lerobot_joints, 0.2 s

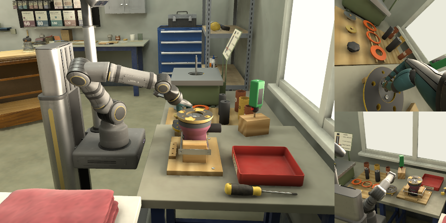R joints -55 -41 -61 131 -14 40 -36, 382 -25 49, 3 2 -100, 81 58 4, 0, tips 12 30 105, 13 48 106, 5 37 60. Torso joints 318. Base. Camera 397 -1211 521, -7 94 -34, 100 7 -2
{"j1.pos": -55.4, "j2.pos": -41.1, "j3.pos": -61.4, "j4.pos": 131.4, "j5.pos": -13.7, "j6.pos": 40.5, "j7.pos": -36.5, "grip.pos": 0, "thumb_x.pos": 12.4, "thumb_y.pos": 29.6, "thumb_z.pos": 105.0, "index_x.pos": 13.3, "index_y.pos": 47.7, "index_z.pos": 106.1, "middle_x.pos": 5.4, "middle_y.pos": 36.9, "middle_z.pos": 60.4, "t1.pos": 318.2, "forward.pos": 0.0, "left.pos": 0.0, "turn_left.pos": 0.0}

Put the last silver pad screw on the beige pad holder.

{"j1.pos": -56.0, "j2.pos": -40.9, "j3.pos": -63.2, "j4.pos": 132.5, "j5.pos": -14.0, "j6.pos": 38.7, "j7.pos": -37.2, "grip.pos": 0, "thumb_x.pos": 12.6, "thumb_y.pos": 31.9, "thumb_z.pos": 104.1, "index_x.pos": 13.4, "index_y.pos": 44.3, "index_z.pos": 105.2, "middle_x.pos": 5.4, "middle_y.pos": 36.9, "middle_z.pos": 60.8, "t1.pos": 318.2, "forward.pos": 0.0, "left.pos": 0.0, "turn_left.pos": 0.0}
